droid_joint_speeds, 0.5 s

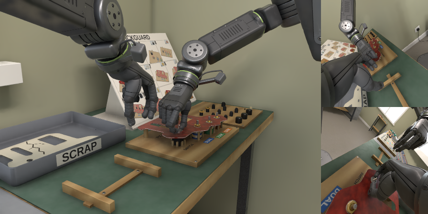R joints 81 19 -113 85 125 -40 -70, 433 40 30, -2 5 -100, -37 93 5, 6, tips 14 26 90, 15 52 90, 5 36 59, -8 34 53, -18 33 48. L joints 81 73 -103 129 83 -39 -14, 383 178 108, 0 0 -100, -38 92 0, 40, tips 13 -13 104, 20 -66 105, 6 -65 105, -8 -34 56, -18 -33 50. Torso joints 796. Base. Camera -68 461 273, 78 -57 -26, -59 -81 1

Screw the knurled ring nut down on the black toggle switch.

[0.09, -0.02, -0.15, 0.09, -0.12, 0.24, 0.32, 0.91, -0.002, -0.017, 0.007, -0.002, 0.017, 0.007, 0.000, 0.000, 0.002, 0.000, 0.000, 0.003, 0.000, 0.000, 0.001, -0.02, -0.01, 0.02, -0.01, -0.01, 0.00, 0.01, 0.51, 0.000, 0.000, 0.000, 0.000, 0.000, 0.000, 0.000, 0.000, 0.000, 0.000, 0.000, 0.000, 0.000, 0.000, 0.000, 0.003, 0.000, 0.000, 0.000]
